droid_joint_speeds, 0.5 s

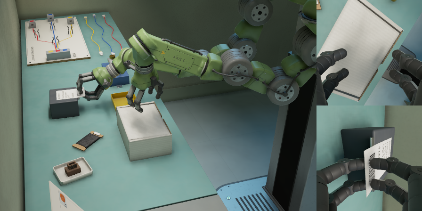R joints 8 13 43 49 19 -56 10, 792 -283 73, 84 -6 -53, 53 -3 85, 4, tips 18 -11 131, 18 9 131, -18 9 131, -18 -9 131. L joints -14 33 70 10 78 -148 112, 589 -3 162, -8 -26 -96, -85 -48 20, 70, tips 18 43 145, 18 -43 145, -18 -43 145, -18 43 145. Torso joints 600. Base. Camera 901 1200 891, -24 -82 -52, -96 29 0

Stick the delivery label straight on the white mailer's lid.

[0.00, -0.12, 0.26, 0.24, 0.13, -0.40, 0.14, 1.00, 0.000, 0.009, -0.006, 0.000, -0.011, -0.007, 0.000, -0.007, -0.006, 0.000, 0.011, -0.006, 0.17, 0.21, -0.30, 0.05, 0.20, 0.17, 0.43, 0.44, 0.000, 0.000, 0.000, 0.000, 0.000, 0.000, 0.000, 0.000, 0.000, 0.000, 0.000, 0.000, -0.001, 0.000, 0.000, 0.000]
